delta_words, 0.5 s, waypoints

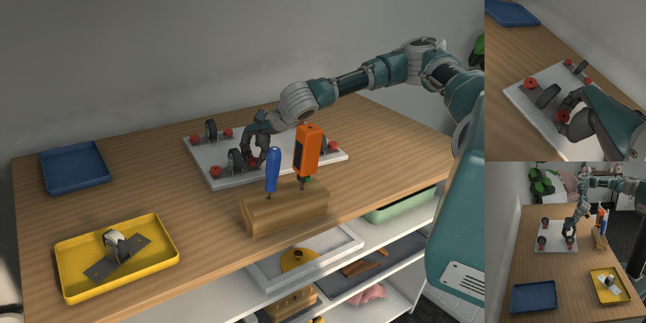R 45 518 826, -7 99 -7, -65 1 76, 22, tips 15 30 123, 24 66 125, 6 67 124, -9 40 60, -21 40 54. Base. Camera 557, 1 54 84, 100 -3 0

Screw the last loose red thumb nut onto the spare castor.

R left 2 tipaway 1 cw 63 tipright 1 close 15t501513496i499493498m500494498r500501498l500501498 B500500500
